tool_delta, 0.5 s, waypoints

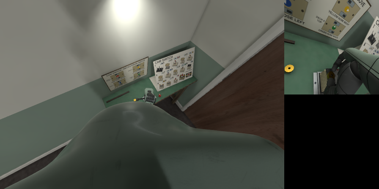R 49 894 430, 0 100 3, 9 -3 100, 12, tips 22 34 128, 24 78 130, 8 53 85, -13 50 76. Camera 965, 0 89 45, 100 0 0

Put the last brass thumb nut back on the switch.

R500500500500500500506t500496501i499504500m500499503r500499503
